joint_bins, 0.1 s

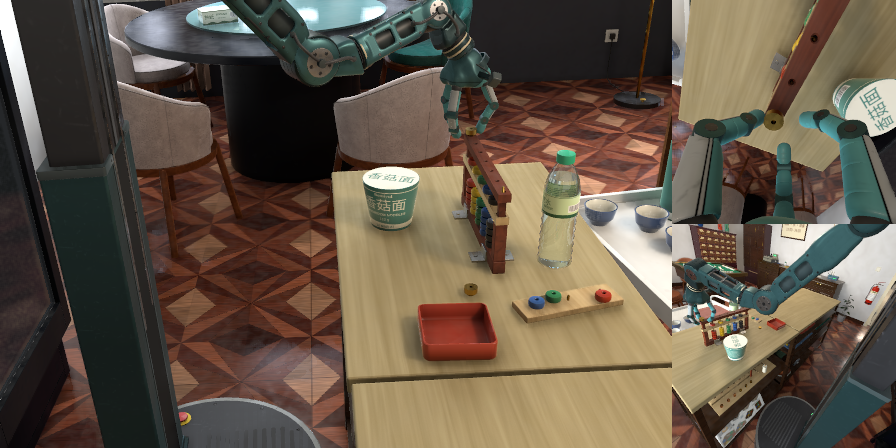R joints -22 33 75 -19 -72 -151, 593 170 977, 0 0 -100, -99 11 0, 45, tips 0 -34 153, 26 15 152, -26 15 152. Torso joints 794. Base. Camera 222 -1224 1492, 6 89 -46, 100 -9 -4

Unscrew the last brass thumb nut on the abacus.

127 124 136 128 125 128 72 128 129 128 128 128 128 128 128 128 128 128 128 128
